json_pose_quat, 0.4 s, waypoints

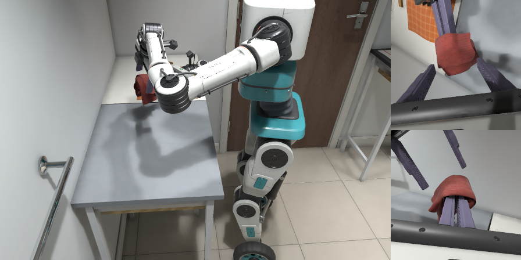R 500 -4 938, 75 67 1, 66 -74 -12, 6. L 504 46 984, 31 -39 -87, -54 68 -50, 96. Base. Camera 125 1096 1564, 13 -79 -60, -99 -16 0
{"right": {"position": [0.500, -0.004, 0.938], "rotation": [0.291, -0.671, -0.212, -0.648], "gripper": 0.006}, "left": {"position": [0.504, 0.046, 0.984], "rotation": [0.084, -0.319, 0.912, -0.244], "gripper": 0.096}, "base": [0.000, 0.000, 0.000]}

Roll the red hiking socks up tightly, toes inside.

{"right": {"position": [0.500, -0.004, 0.939], "rotation": [0.292, -0.672, -0.212, -0.647], "gripper": 0.000}, "left": {"position": [0.520, 0.026, 0.945], "rotation": [0.085, -0.317, 0.913, -0.241]}}
